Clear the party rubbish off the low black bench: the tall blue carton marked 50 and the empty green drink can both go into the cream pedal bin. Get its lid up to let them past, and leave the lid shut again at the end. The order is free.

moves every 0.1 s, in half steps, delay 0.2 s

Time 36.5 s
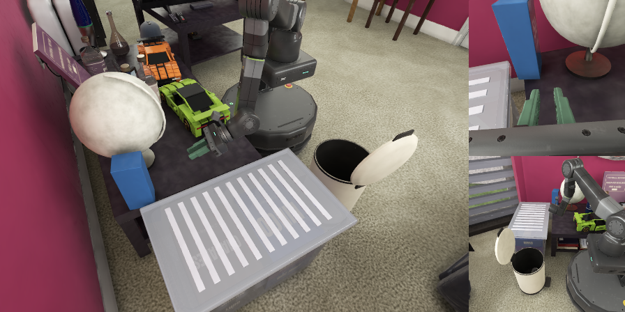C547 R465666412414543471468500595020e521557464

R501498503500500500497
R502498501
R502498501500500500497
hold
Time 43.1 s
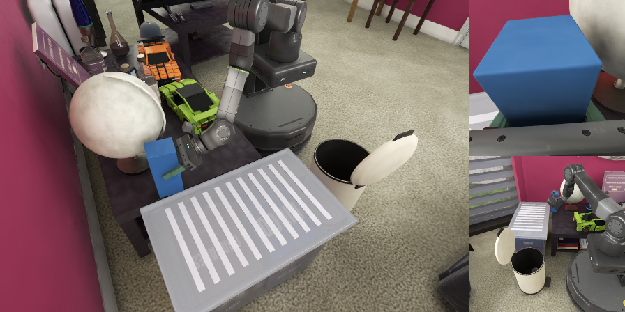C547 R447663395416542467463500593069e513566464

R552506560
R540514549500504500500
R526518533500504500500
R516516520
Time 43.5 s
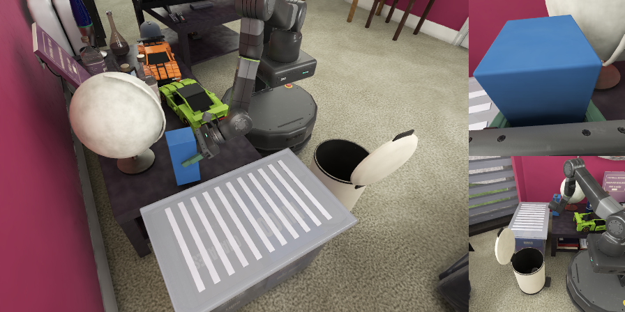C547 R459664408414542470467500594069e518558465

R508508510
hold
hold
hold
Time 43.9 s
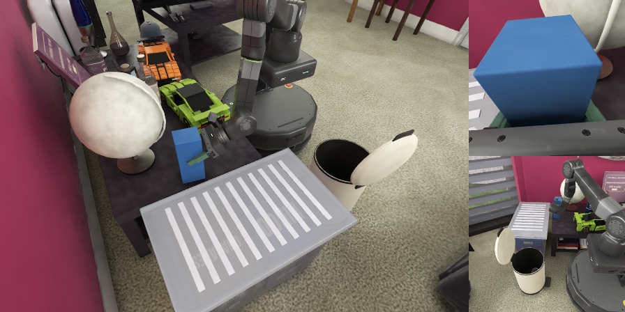C547 R462667412414542471468500595069e519559464

R499498502500500500519
hold
hold
hold
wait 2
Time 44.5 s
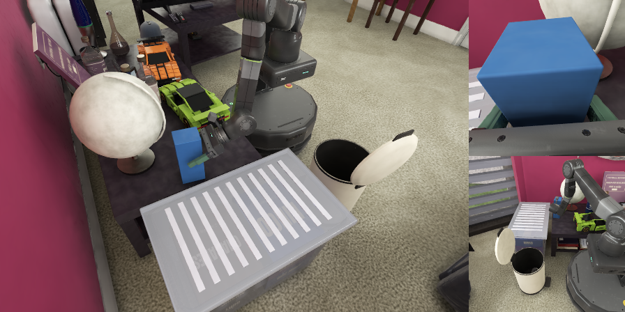C547 R462667412414542471468500595088e519559464

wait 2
R508490503501500491500
R515478507505500482500
R515470507509500475500
R511470505511500469500
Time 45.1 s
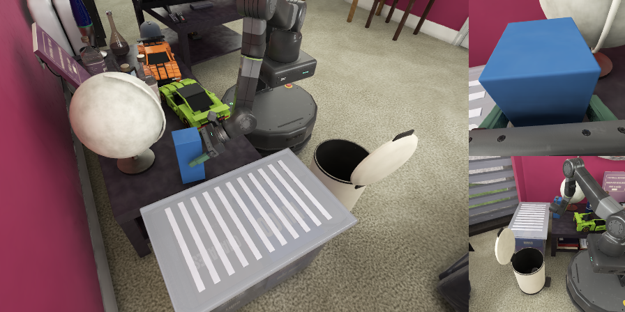C547 R464665412417548472468500595088e520554466

R507472504512500467500
R505474503511502469500
R504480500509502470500
R504484500507500474500
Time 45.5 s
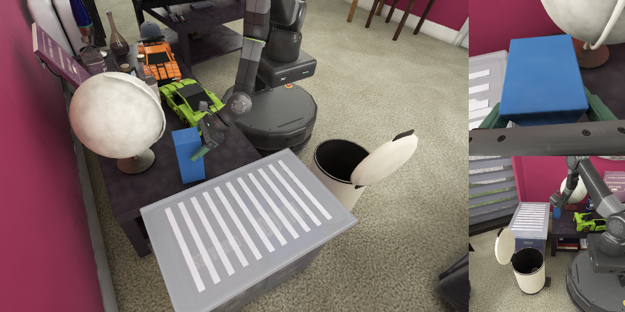C547 R465659413431568477468500595088e523542471

R503488502507500478500
R502490504507500481500
R501492503506500483500
R502492501506500483500
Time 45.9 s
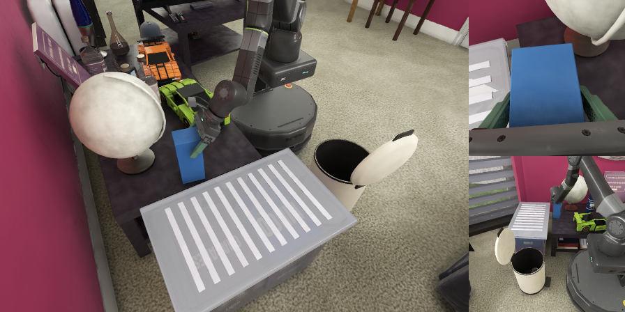C547 R466657413442579481468500595088e525539473

R502494501507500481500
R501494503507500478500
R500496504508502477500
R501496503509502475500
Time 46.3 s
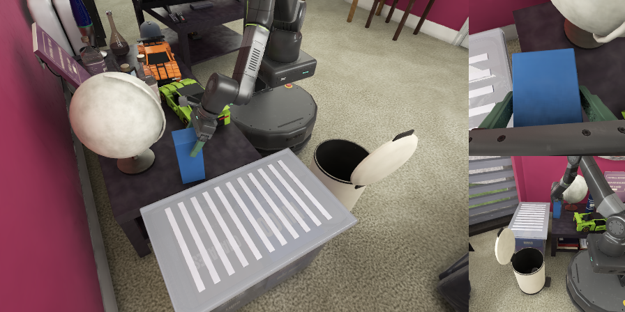C547 R466656413456589485468500595088e527537473

R502498501509500470500
R502496501512500467497
R502496501512500467500
R502498501510500466500
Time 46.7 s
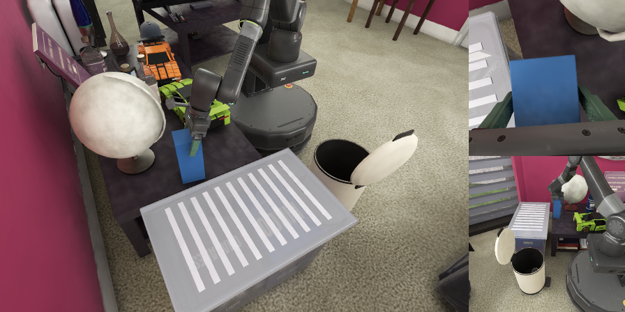C547 R466655413473596491468500595088e525538474

R502498501509500470500
R499496502508500477500
R502498501504500486497
hold
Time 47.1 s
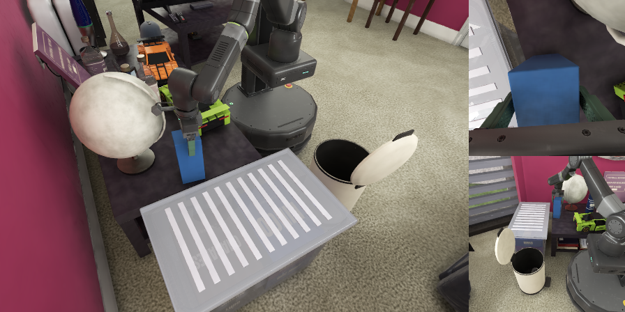C547 R466655413498600500468500595085e517545472

R501498503500500500497
hold
R499498502500500500497
hold
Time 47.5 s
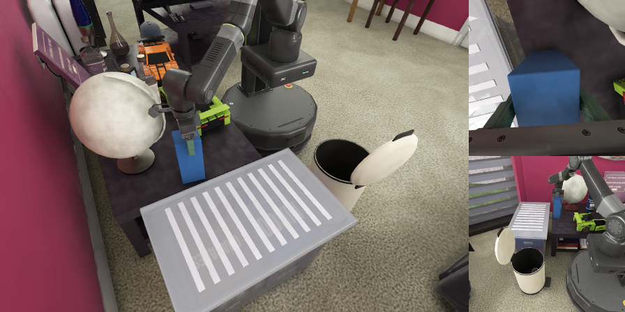C547 R466655413500600500468500595079e517546472

R502498501500500500497
R502498501
R502498501500500500497
hold
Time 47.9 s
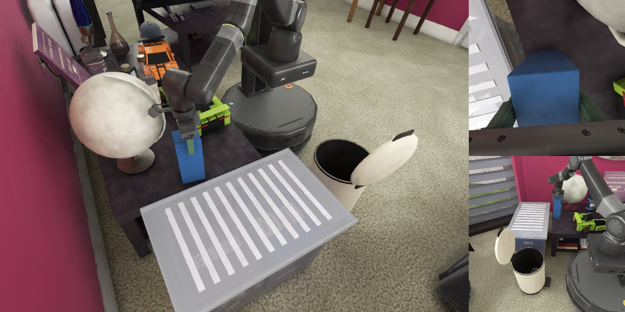C547 R466655413500600500468500595073e517546472

R500498500498500499497
hold
R500498500499500502497
hold
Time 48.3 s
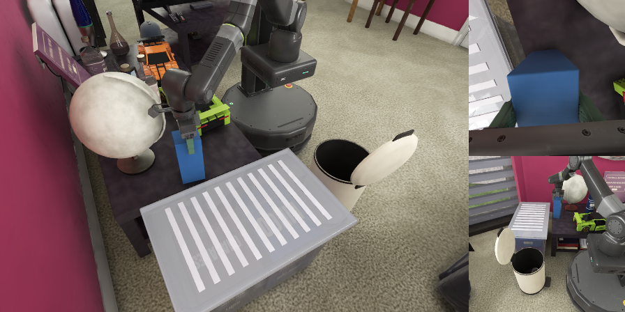C547 R466655413500600500468500595069e517546472

hold
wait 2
R505482503500498500500
R509464504
R519434503499494502500
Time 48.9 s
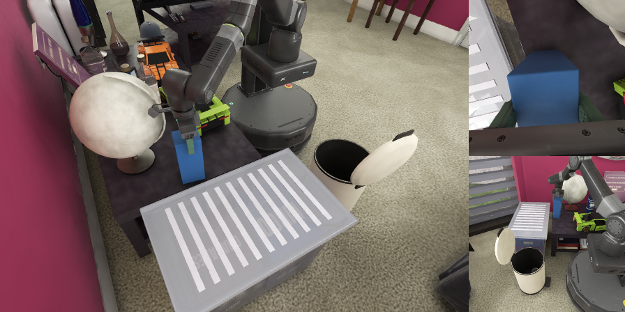C547 R466655413500600500468500595069e517545473

R531414503499490502500
R555416507500482500500
R576434511500472500500
R591458511500466500500
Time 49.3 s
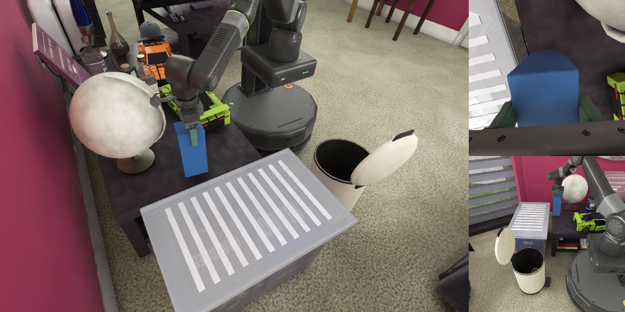C547 R471641414500600500462500593069e523534477

R595480511500464500500
R597494512500462500500
R597496512500462500500
R597496512500462500500
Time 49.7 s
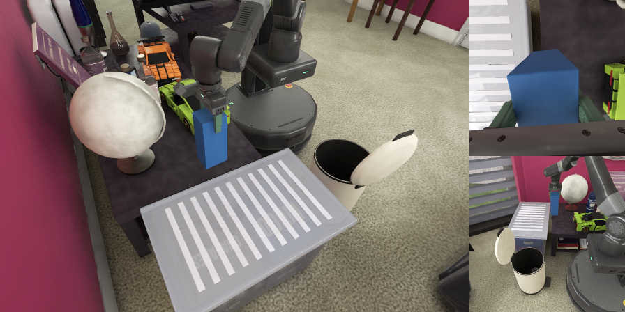C547 R491634416500600500440500580069e535524482

R594496513500462500500
R592496512500462500500
R591496511500462500500
R591494511501462498500
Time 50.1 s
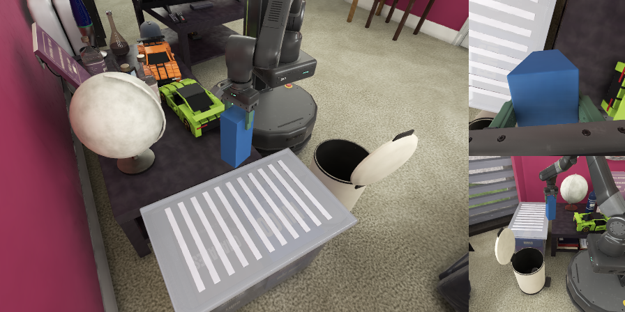C547 R510634418499600500421500562069e544519484

R588496511501462498500
R588496511500462500500
R588496511498464499500
R588496511498464499500
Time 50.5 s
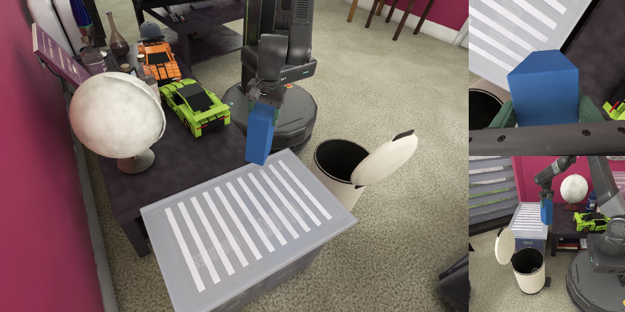C547 R529634421500600500407500536069e554515487

R585496512500462500500
R585496512500462500500
R585498512500462500500
R584498509500462500500
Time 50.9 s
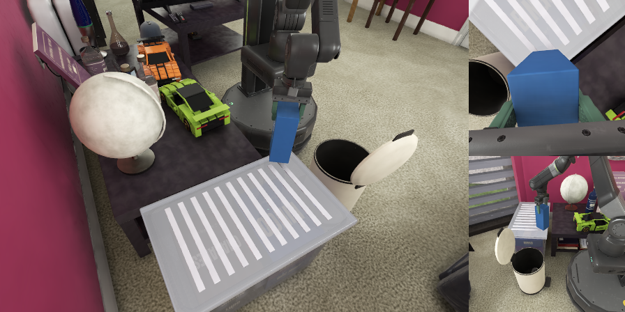C547 R548634423500600500400500509069e563512490

R583500511500462500500
R583502511500462500500
R585504512500462500500
R586508510501464498500
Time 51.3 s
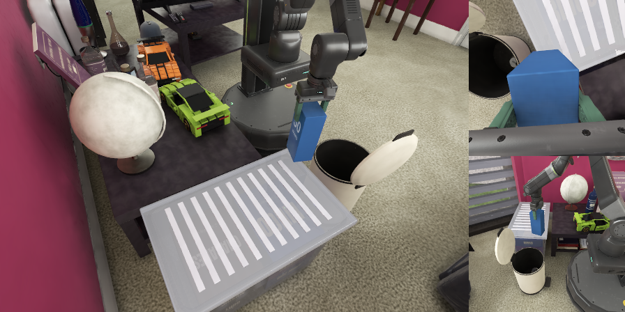C547 R567634425500600500402500480069e572511492

R584510509501464498500
R584512509498462499500
R585514512498462499500
R585516512500462500500
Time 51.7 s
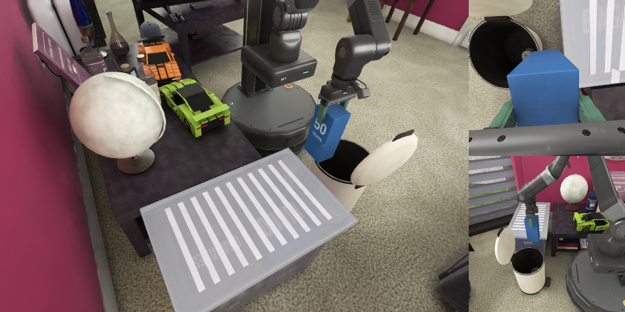C547 R588637427500600500414500450069e584513493

R586518510500462500500
R588520511500462500500
R588520511500464500500
R583518511498466499500
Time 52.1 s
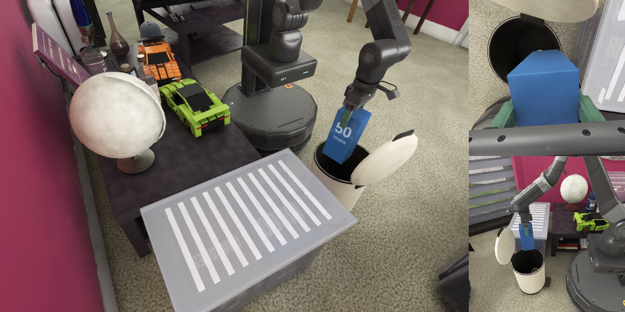C547 R607641430500600500432500427069e595516493

R575518510498468499500
R558512506500474500500
R537508505501484498500
R518502502501492498500
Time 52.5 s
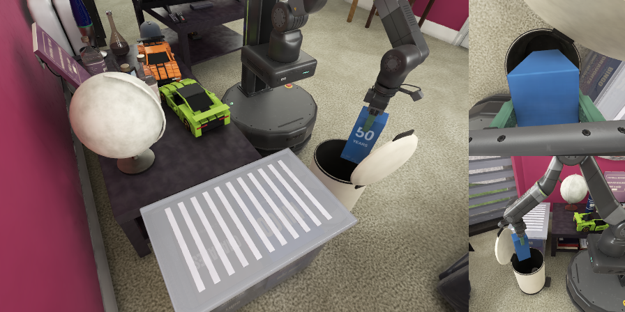C547 R623646432500600499450499413069e602520493

R503498502500498500500
hold
hold
hold
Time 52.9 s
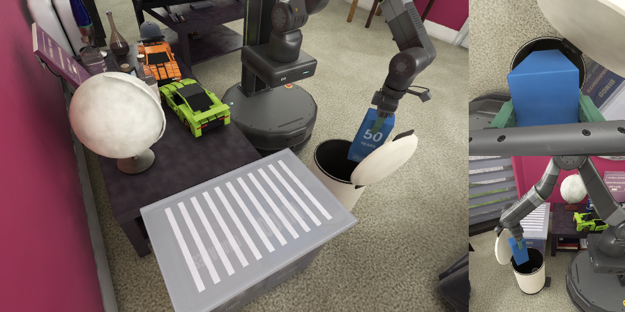C547 R628647432500600500458500409069e605522493

hold
hold
R497498501
hold
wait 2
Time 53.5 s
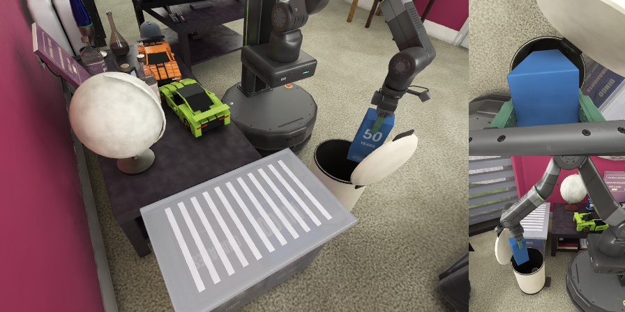C547 R628647432500600500457500410069e605522493

R500510500
R500528500
R499552502
R499570502
R499586502
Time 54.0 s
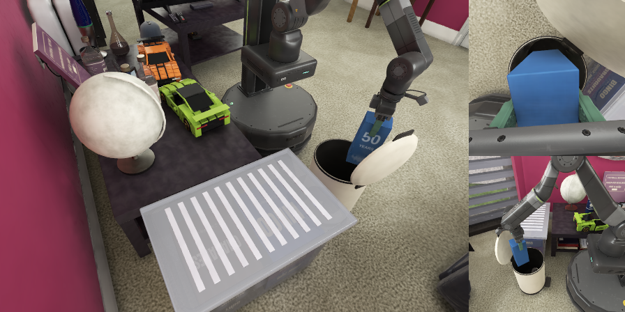C547 R628652432500600500457500410069e606523491

R500594500
R500596500
R500596500
R500596500
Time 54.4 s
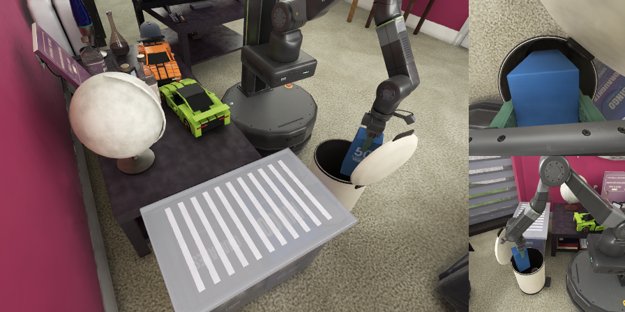C547 R628672432500600500457500410069e612535484

R500596500
R499596502
R501596503
R501596503
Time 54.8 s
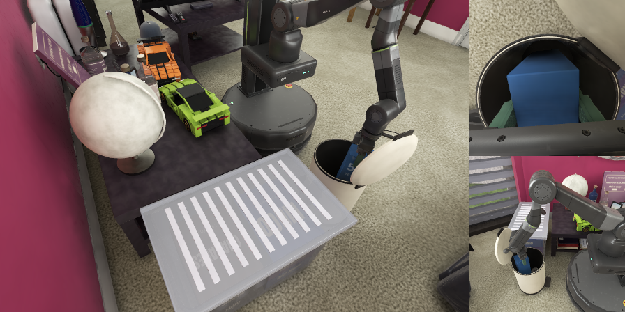C547 R628694432500600500457500410069e617551475

R500596500
R500596500
R500590500
R500574500
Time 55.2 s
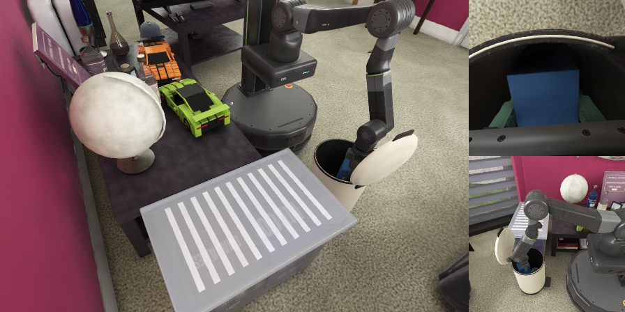C547 R628716432500600500457500410069e622570470

R500558500
R500540500
R500524500
R499508502
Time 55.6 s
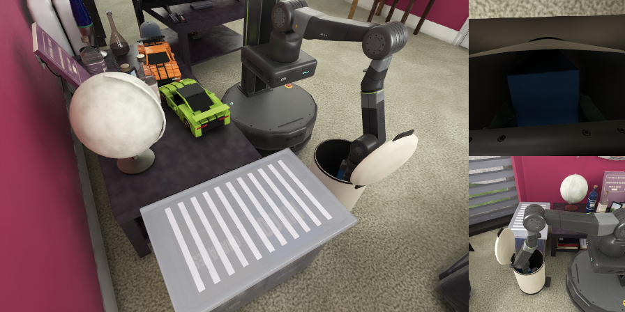C547 R628732432500600500457500410069e623586467

R500500500
hold
hold
R500498500500500500519
hold
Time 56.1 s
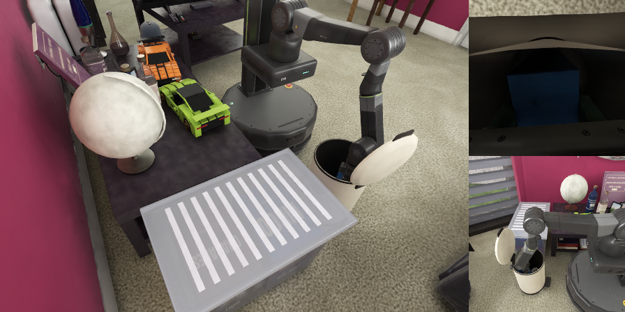C547 R628735432500600500457500410069e624590467

hold
hold
hold
hold
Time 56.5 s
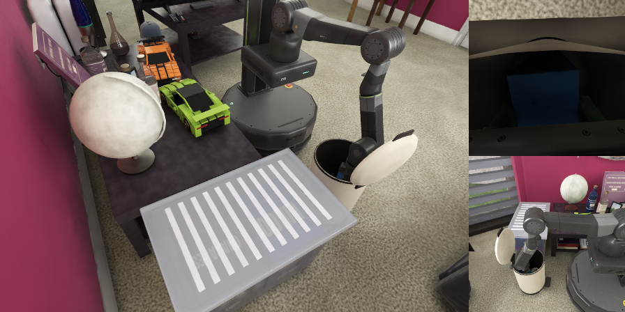C547 R628735432500600500457500410086e624590467

hold
hold
R500482500
R500462500
R500434500
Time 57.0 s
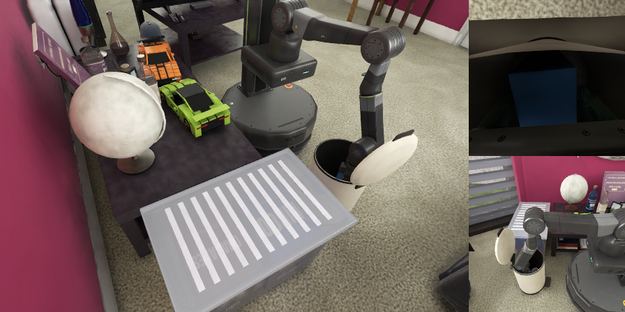C547 R628734432500600500457500410088e624589467

R499414502
R500396500
R499392502500502500500
R497390501498510499500
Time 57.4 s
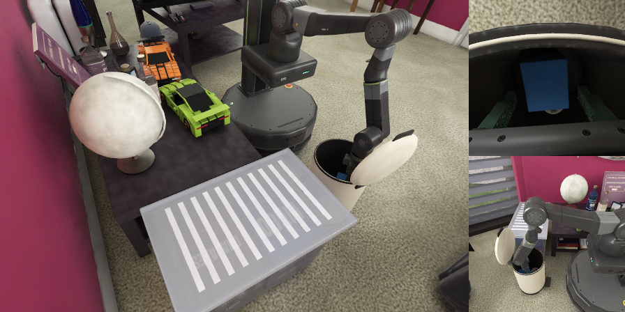C547 R628719432500600500457500410088e623578468

R498394499498518499496
R497406498498526496500
R497422498496534495493
R495434497498538496500
